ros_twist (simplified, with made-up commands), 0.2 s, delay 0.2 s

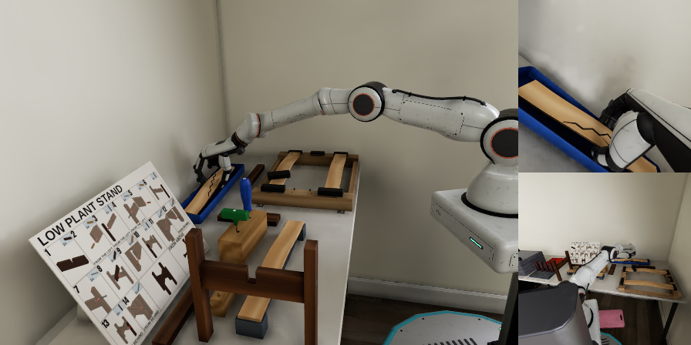R 798 -558 45, 17 -15 -97, 91 -35 21, 48, tips 21 31 177, 34 100 178, 9 100 178, -14 60 80, -31 59 72. Camera 761 832 614, -10 -93 -36, -99 12 -5

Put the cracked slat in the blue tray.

twist: {linear: {x: 0.000, y: -0.001, z: 0.027}, angular: {x: 0.00, y: 0.00, z: 0.00}}
gripper: {position: 0.057}
thumb: {thumb_x: 0.000, thumb_y: -0.014, thumb_z: 0.000}
index: {index_x: -0.002, index_y: 0.017, index_z: 0.000}
middle: {middle_x: 0.000, middle_y: 0.020, middle_z: 0.000}
ring: {ring_x: 0.003, ring_y: -0.024, ring_z: 0.023}
little: {little_x: 0.000, little_y: -0.017, little_z: 0.017}
